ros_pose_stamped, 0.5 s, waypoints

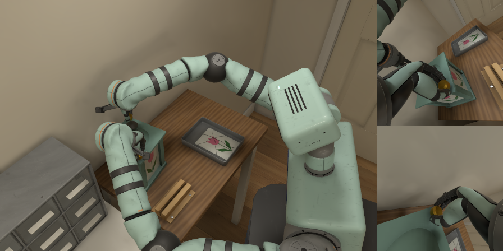R 662 -181 198, 0 1 -100, 32 -95 -1, 19, tips 12 21 104, 21 53 105, 5 54 105. L 575 -33 199, 0 0 -100, -5 100 0, 20, tips 13 -23 104, 20 -55 105, 6 -55 105. Base. Camera 282 552 990, 16 -67 -72, -97 -23 0
right_pose: {position: {x: 0.6616, y: -0.1810, z: 0.1982}, orientation: {x: -0.987, y: -0.162, z: 0.001, w: 0.004}}
right_gripper: {position: 0.0194}
right_thumb: {thumb_x: 0.0125, thumb_y: 0.0213, thumb_z: 0.1041}
right_index: {index_x: 0.0206, index_y: 0.0532, index_z: 0.1052}
right_middle: {middle_x: 0.0052, middle_y: 0.0535, middle_z: 0.1050}
left_pose: {position: {x: 0.5754, y: -0.0329, z: 0.1990}, orientation: {x: -0.024, y: 1.000, z: 0.002, w: 0.001}}
left_gripper: {position: 0.0200}
left_thumb: {thumb_x: 0.0134, thumb_y: -0.0228, thumb_z: 0.1041}
left_index: {index_x: 0.0199, index_y: -0.0553, index_z: 0.1050}
left_middle: {middle_x: 0.0057, middle_y: -0.0554, middle_z: 0.1053}
base: {forward: 0.0000, left: 0.0000, turn_left: 0.000}

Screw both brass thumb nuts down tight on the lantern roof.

right_pose: {position: {x: 0.6629, y: -0.1797, z: 0.1996}, orientation: {x: -1.000, y: -0.028, z: -0.002, w: -0.001}}
right_gripper: {position: 0.0045}
right_thumb: {thumb_x: 0.0157, thumb_y: 0.0361, thumb_z: 0.1000}
right_index: {index_x: 0.0191, index_y: 0.0462, index_z: 0.1027}
right_middle: {middle_x: 0.0049, middle_y: 0.0469, middle_z: 0.1025}
left_pose: {position: {x: 0.5756, y: -0.0331, z: 0.1992}, orientation: {x: 0.114, y: 0.994, z: 0.000, w: -0.001}}
left_gripper: {position: 0.0055}
left_thumb: {thumb_x: 0.0138, thumb_y: -0.0351, thumb_z: 0.1003}
left_index: {index_x: 0.0188, index_y: -0.0487, index_z: 0.1033}
left_middle: {middle_x: 0.0055, middle_y: -0.0483, middle_z: 0.1028}
base: {forward: 0.0000, left: 0.0001, turn_left: 0.000}
